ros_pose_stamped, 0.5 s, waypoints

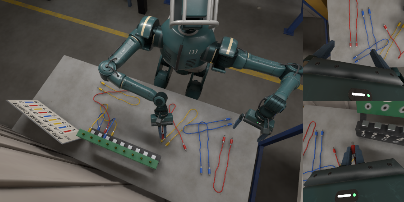R 512 52 939, 61 30 -73, 44 -90 0, 12. L 376 427 1038, 35 -5 -93, -19 -98 -1, 110. Base. Camera 744 116 1935, -36 -18 -91, -37 93 -3
right_pose: {position: {x: 0.5118, y: 0.0524, z: 0.9395}, orientation: {x: -0.907, y: -0.211, z: -0.356, w: 0.082}}
right_gripper: {position: 0.0124}
left_pose: {position: {x: 0.3757, y: 0.4267, z: 1.0378}, orientation: {x: 0.979, y: -0.093, z: 0.181, w: 0.011}}
left_gripper: {position: 0.1100}
base: {forward: 0.0000, left: 0.0000, turn_left: 0.000}

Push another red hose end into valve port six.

right_pose: {position: {x: 0.5527, y: -0.1096, z: 0.9631}, orientation: {x: -0.932, y: -0.040, z: -0.361, w: 0.011}}
right_gripper: {position: 0.0000}
left_pose: {position: {x: 0.3754, y: 0.4268, z: 1.0375}, orientation: {x: 0.979, y: -0.093, z: 0.181, w: 0.011}}
base: {forward: 0.0001, left: 0.0000, turn_left: 0.000}
